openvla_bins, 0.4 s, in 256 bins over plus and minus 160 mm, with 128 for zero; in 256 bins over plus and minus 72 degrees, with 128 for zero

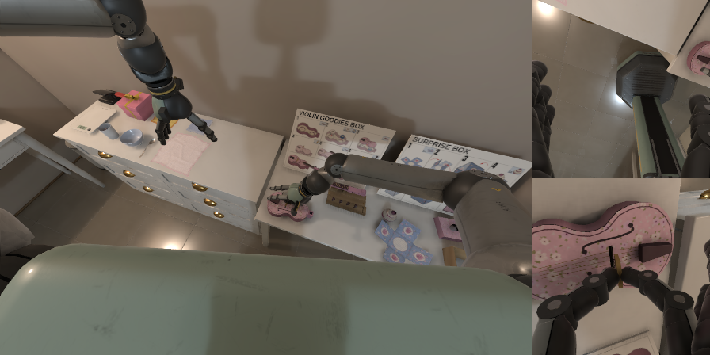R 94 102 768, -31 38 87, -89 -43 -13, 0, tips 0 -11 144, 23 81 144, 0 6 146, -23 86 142. L -238 -126 543, 0 51 86, 100 5 -3, 126, tips 0 76 145, 23 -74 147, 0 -74 147, -23 -74 147. Base. Camera 797, 0 -51 -86

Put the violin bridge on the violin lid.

128 134 135 129 126 129 0 128 128 128 128 128 128 128 128 128 128 128 128 128 128 128 128 128 128 255 128 128 128 128 128 128 128 128 128 128 128 128 128 128 128
